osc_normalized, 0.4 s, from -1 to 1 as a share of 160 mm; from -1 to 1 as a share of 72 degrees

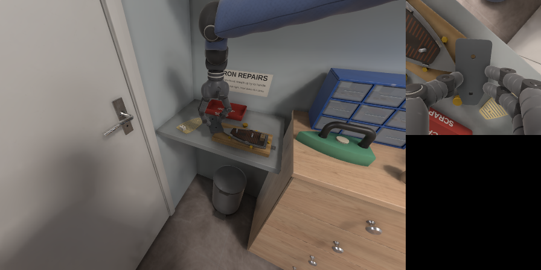R 690 135 951, 1 -1 -100, -43 90 -1, 33, tips 0 -28 177, 15 28 179, -15 28 179. Base. Camera 139 22 1300, 75 23 -62, 28 -96 0

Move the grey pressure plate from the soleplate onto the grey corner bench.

[-0.011, 0.342, -0.270, 0.004, -0.002, -0.291, 0.76, 0.000, 0.000, 0.000, 0.000, 0.000, 0.000, 0.000, 0.000, 0.000, 0.000, 0.000, 0.000]
